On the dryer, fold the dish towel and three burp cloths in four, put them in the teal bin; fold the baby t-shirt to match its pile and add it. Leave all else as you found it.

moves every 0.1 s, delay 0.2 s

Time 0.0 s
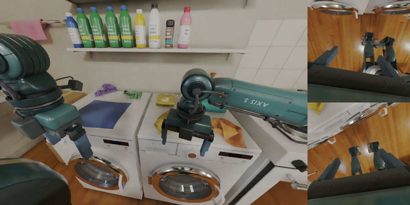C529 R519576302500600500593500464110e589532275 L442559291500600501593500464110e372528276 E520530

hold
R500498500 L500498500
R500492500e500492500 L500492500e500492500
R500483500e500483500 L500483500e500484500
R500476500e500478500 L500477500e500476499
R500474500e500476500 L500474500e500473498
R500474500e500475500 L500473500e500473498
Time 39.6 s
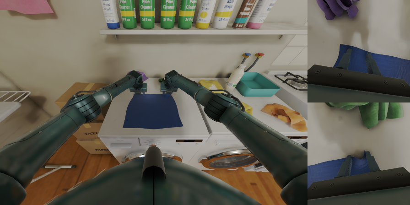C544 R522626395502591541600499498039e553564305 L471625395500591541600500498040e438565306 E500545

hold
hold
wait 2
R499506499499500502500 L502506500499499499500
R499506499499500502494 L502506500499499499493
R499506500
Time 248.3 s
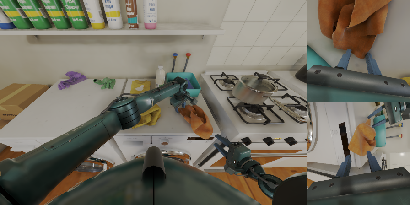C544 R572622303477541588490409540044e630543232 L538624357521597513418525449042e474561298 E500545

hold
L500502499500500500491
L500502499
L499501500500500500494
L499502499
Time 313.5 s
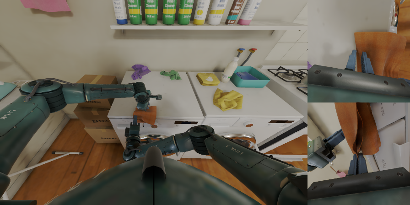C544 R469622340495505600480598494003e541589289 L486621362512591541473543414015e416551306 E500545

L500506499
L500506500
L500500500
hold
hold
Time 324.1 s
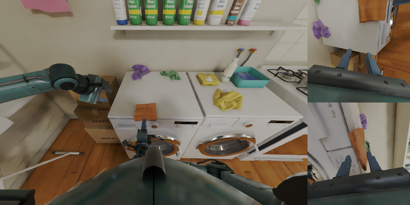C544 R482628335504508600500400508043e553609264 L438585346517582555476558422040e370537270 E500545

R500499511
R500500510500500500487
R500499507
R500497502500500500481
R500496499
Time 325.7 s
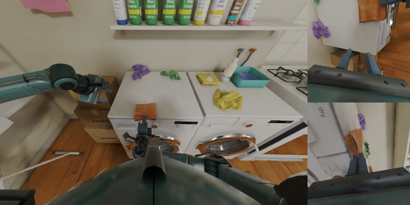C544 R482626343504507600500400507004e552607269 L438585346517582555476558422040e370537270 E500545

R504476501496500500500
R509472505495500500500
R513470508494500501500e515493510
R515467510493499501500
R516465511493500500500
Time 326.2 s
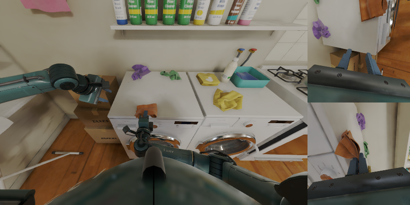C544 R486615344504515599500401515004e556606270 L438585346517582555476558422040e370537270 E500545

R519464512492500500500
R521465512492500500500
R527469511493500500500
R532473511493500500500
R534475510493500500500
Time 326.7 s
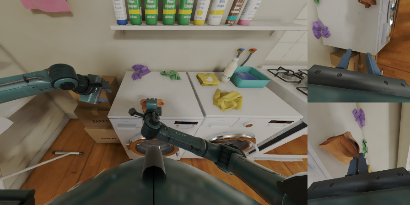C544 R494599350503527596501404527004e563601277 L438585346517582555476558422040e370537270 E500545

R533476510494500500500
R532477509494500500500e522485509
R530479509494500500500
R526481508495500500500
R523483507495501500500
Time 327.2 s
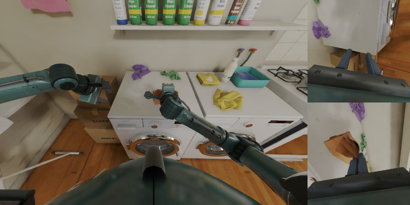C544 R513584355503540592501408540004e575594281 L438585346517582555476558422040e370537270 E500545

R519486506496501500500
R516490505497500500500
R509494502
R503498501499500500500
R500500500
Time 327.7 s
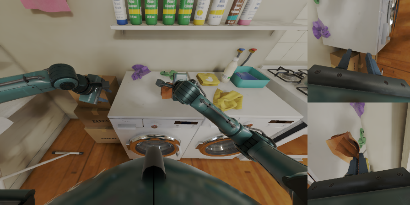C544 R524577358503546589501411546004e582589283 L438585346517582555476558422040e370537270 E500545

hold
hold
B500499500
B501496500
B502492500
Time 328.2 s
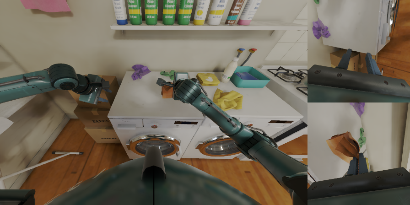C544 R524577358503547588501412547004e582588283 L438585346517582555476558422040e370537270 E500545

B503488499
B504483499
B504479499
B505475499
B506472498
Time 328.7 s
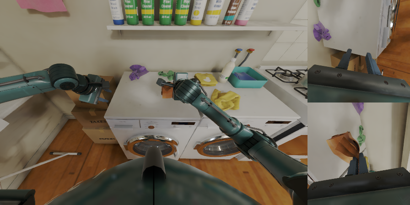C544 R524577358503547588501412547004e581588283 L439585346517582555476558422040e369537270 E500545

B507469498
B507466498
B508464498
B508463498
B509462498
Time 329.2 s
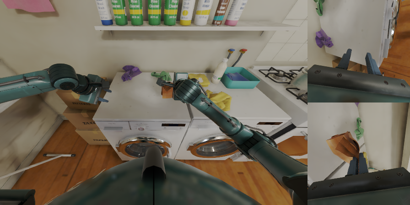C544 R524577358503547588501412547004e580588283 L439585346517582555476558422040e368537270 E500545

B509461498
B508461498
B508462498
B508463498
B508464498
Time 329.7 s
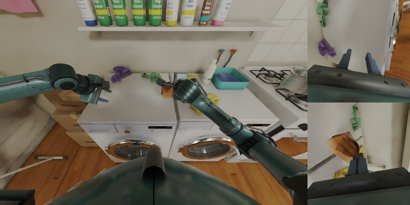C544 R524577358503547588502412547004e580588283 L438585346517582555476557422040e368537270 E500545

B507466498
B507469498
B506473499
B505476499
B504480499
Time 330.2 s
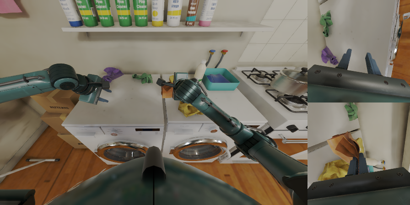C544 R524577358503547588502412547004e582588283 L438585346517582555476558422040e370537270 E500545

B504484499
B503488499
B502493500
B500497500
B500497500
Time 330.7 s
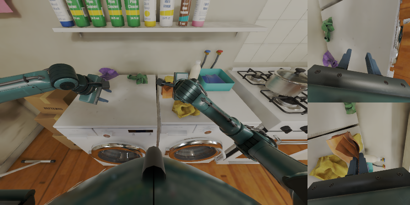C544 R524577358503547588502412547004e581588283 L438585346517582555476557422040e369537270 E500545

B501494500
B503489500
B504484500
B506480499
B506476499
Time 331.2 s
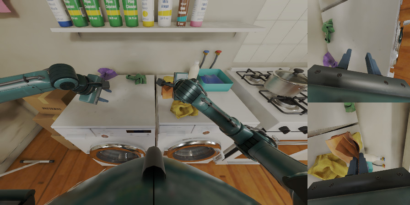C544 R524577358503547588501412547004e581588283 L439585346517582555476558422040e369537270 E500545

B507473500
B508470500
B509467500
B509465499
B509463500
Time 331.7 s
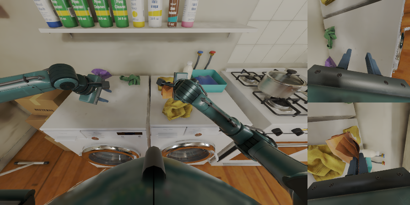C544 R524577358503547588501412547004e580588283 L439585346517582555476558422040e368537270 E500545

B510462500
B510461500
B510461499
B510462499
B509463499
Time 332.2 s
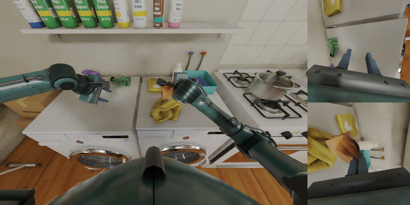C544 R524577358503547588501412547004e580588283 L438585346517582555476558422040e368537270 E500545

B509464500
B509466500
B508469500
B507472499
B506476500
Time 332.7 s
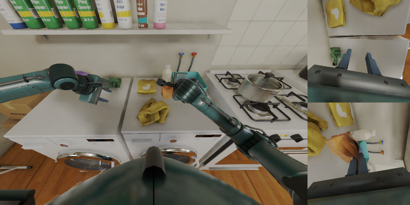C544 R524577358503547588502412547004e580588283 L438585346517582555476558422040e368537270 E500545

B506479500
B504483500
B503487500
B502492500
hold
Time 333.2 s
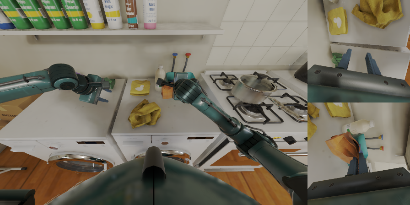C544 R524577358503547588502412547004e581588283 L438585346517582555476557422040e369536270 E500545

hold
L499500500
hold
hold
hold
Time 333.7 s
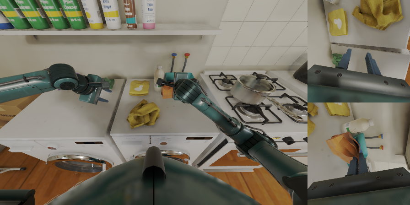C544 R524577358503547588501412547004e582588283 L438585346517582555476558422040e370537270 E500545

R503499505
R506499510
R509498515
R511498517501499500500
R513498520
R514498523
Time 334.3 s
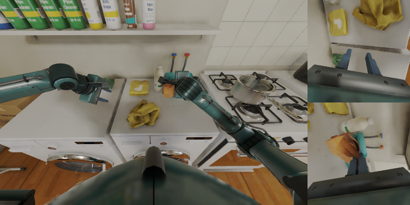C544 R526577361503547588502412547004e583587284 L438585346517582555476558422040e370537270 E500545

R515497525501499500500
R515497526
R517496528501499501500
R518496530
R519497531501499500500
